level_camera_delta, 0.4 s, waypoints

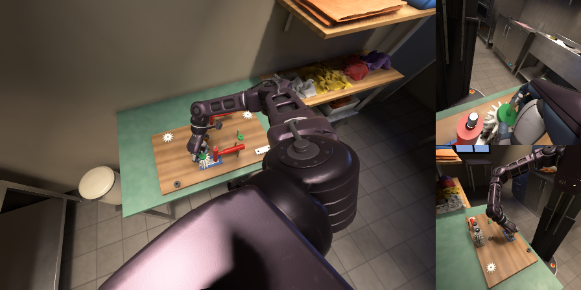R -65 609 270, 26 95 -19, -59 0 -81, 16, tips 15 19 91, 14 58 92, 5 37 55, -8 35 48, -19 35 44. Base. Head -39 62. Camera 711, 0 88 47, 100 0 0

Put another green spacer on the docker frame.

R500501500500500500499t501500500i500499500m500500499r500499500l500500500 B500500500
